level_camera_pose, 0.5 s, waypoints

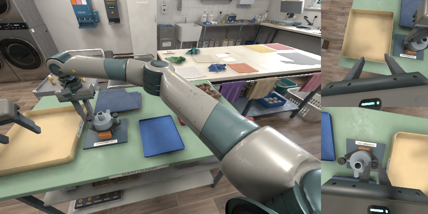R -340 441 446, 1 100 0, -98 1 -19, 24. L -473 360 283, -20 91 35, 88 0 48, 77. Base. Head -25 40. Camera 570, 0 64 77, 100 0 0
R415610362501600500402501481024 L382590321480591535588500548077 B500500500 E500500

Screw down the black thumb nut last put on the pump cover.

R415610361501600500452501588000
